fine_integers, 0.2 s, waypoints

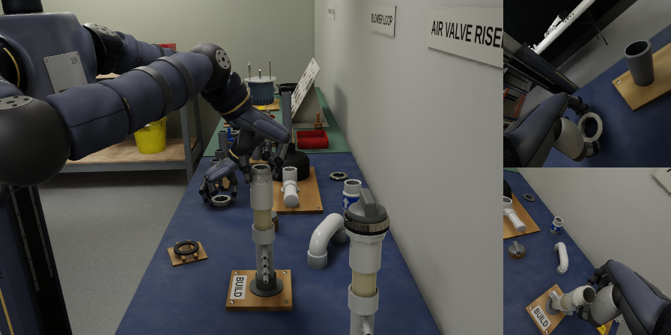R 524 -98 250, -8 -2 -100, 89 44 -8, 20, tips 14 20 124, 15 66 124, 6 45 63, -10 42 56, -22 42 51. L 333 301 15, 0 0 -100, 98 17 0, 47, tips 15 -14 124, 24 -76 125, 6 -75 125, -10 -43 56, -22 -42 50. Base. Camera 639 -834 540, -17 92 -35, 99 16 -5
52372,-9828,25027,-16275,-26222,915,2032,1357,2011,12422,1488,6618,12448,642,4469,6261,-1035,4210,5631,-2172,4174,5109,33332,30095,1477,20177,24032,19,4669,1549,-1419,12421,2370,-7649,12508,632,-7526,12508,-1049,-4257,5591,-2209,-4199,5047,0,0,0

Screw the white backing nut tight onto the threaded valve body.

52276,-10024,24324,-16215,-26104,1147,665,1408,2359,12372,1540,6320,12400,643,4474,6257,-1058,4229,5622,-2126,4175,5091,33628,29923,3329,19808,24338,18,3204,1654,-2812,12233,2345,-6896,12436,627,-7006,12381,-1071,-4279,5578,-2138,-4115,5084,-7,0,0
